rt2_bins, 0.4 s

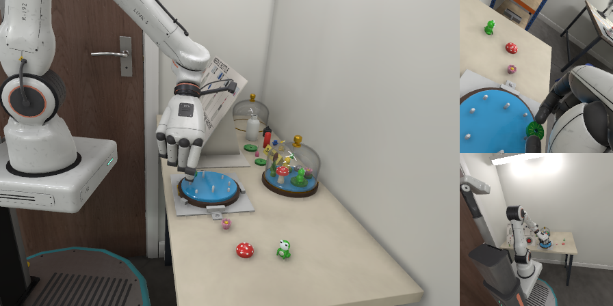R 439 -33 832, 0 0 -100, 6 -100 0, 11, tips 24 43 155, 25 87 156, 9 64 89, -14 60 80, -31 60 72. Base. Camera 520 -749 1233, 2 91 -42, 100 3 9

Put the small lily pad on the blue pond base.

0 127 129 125 127 127 128 255 128 128 128 128 128 128 128 128 128 128 128 128 128 128 128 128 128 128
